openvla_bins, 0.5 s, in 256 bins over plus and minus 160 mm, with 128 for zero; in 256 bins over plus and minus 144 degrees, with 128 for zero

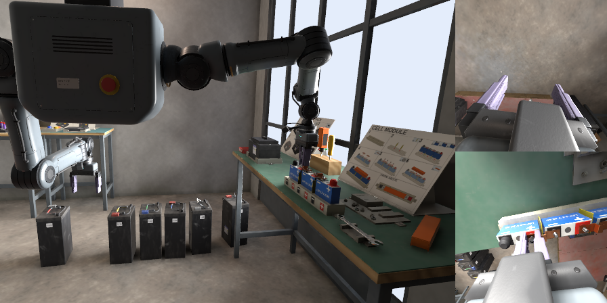R 309 45 1101, -4 98 18, 20 18 -96, 16. L -643 174 1241, -3 98 19, 100 2 7, 94. Base. Camera 1175, 3 -98 -19

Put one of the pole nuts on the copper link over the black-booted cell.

125 123 131 129 89 121 43 128 128 128 128 128 128 255 128 128 128
